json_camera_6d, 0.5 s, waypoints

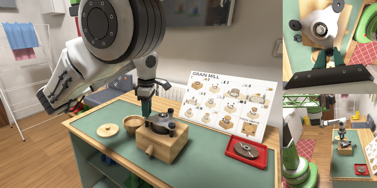R 24 78 678, 3 92 39, -31 38 -87, 26. Camera 516, -3 -92 -38
{"arm": {"position": [0.024, 0.078, 0.678], "rotation": [0.952, 0.093, -0.293, -0.306, 0.376, -0.875], "gripper": 0.026}}

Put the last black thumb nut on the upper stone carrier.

{"arm": {"position": [0.024, 0.089, 0.682], "rotation": [0.952, 0.092, -0.292, -0.305, 0.376, -0.875], "gripper": 0.018}}
